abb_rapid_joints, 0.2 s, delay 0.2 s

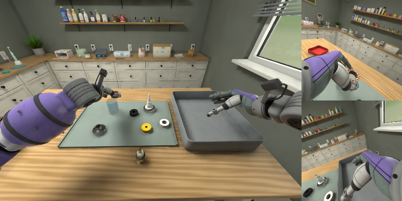R joints 63 80 -34 129 52 -45 103, 520 -228 174, 36 68 -64, 88 -47 0, 96, tips 15 -12 123, 21 106 124, 4 106 125, -12 107 122. L joints 79 46 -48 112 22 -75 117, 640 183 150, 59 -49 -65, -64 -77 0, 27, tips 15 -16 124, 15 -72 125, 7 -45 62, -10 -43 56. Torso joints 418. Base. Head 1 35. Camera 179 1 435, 81 1 -58, 1 -100 0
T_ROB_R: MoveAbsJ [62.7,80.3,-34.1,128.9,51.9,-45.1,102.5], vmax, fine, tool0;
T_ROB_R: g_MoveTo 96.0;
T_ROB_R: Set_thumb [15.0,-12.1,123.1];
T_ROB_R: Set_index [21.1,105.7,124.2];
T_ROB_R: Set_middle [4.0,106.4,125.3];
T_ROB_R: Set_ring [-12.5,106.8,121.6];
T_ROB_L: MoveAbsJ [79.3,46.2,-47.5,111.7,22.1,-75.2,117.4], vmax, fine, tool0;
T_ROB_L: g_MoveTo 27.3;
T_ROB_L: Set_thumb [14.8,-16.5,124.3];
T_ROB_L: Set_index [15.2,-72.2,125.2];
T_ROB_L: Set_middle [6.6,-45.3,62.4];
T_ROB_L: Set_ring [-10.0,-42.9,55.7];
Set_torso [417.6];
Set_base [0.0,0.0,0.0];
Set_head [0.7,35.4];

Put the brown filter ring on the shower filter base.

T_ROB_R: MoveAbsJ [62.7,80.4,-34.0,128.9,51.9,-45.1,102.5], vmax, fine, tool0;
T_ROB_R: Set_thumb [14.9,-12.0,123.1];
T_ROB_R: Set_index [21.1,105.6,124.3];
T_ROB_R: Set_middle [3.9,106.3,125.3];
T_ROB_R: Set_ring [-12.6,106.7,121.6];
T_ROB_L: MoveAbsJ [84.3,35.7,-50.8,103.5,23.4,-71.1,111.2], vmax, fine, tool0;
T_ROB_L: g_MoveTo 11.9;
T_ROB_L: Set_thumb [16.0,-34.2,121.5];
T_ROB_L: Set_index [16.5,-55.2,121.2];
T_ROB_L: Set_middle [6.6,-45.3,62.3];
T_ROB_L: Set_ring [-10.0,-43.0,55.6];
